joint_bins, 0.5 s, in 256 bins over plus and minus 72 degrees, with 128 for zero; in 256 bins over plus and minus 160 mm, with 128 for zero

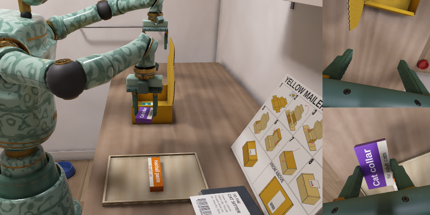R joints 105 49 -87 103 131 -117 15, 514 -250 129, 0 -2 -100, 98 -21 1, 51. L joints 120 36 -93 75 147 -127 -8, 585 243 234, -1 1 -100, -100 6 1, 85. Torso joints 242. Base. Camera 473 -1164 542, 9 91 -40, 100 -10 1

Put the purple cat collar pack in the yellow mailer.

130 103 127 118 129 129 128 110 128 128 128 128 128 128 128 198 128 128 128 128
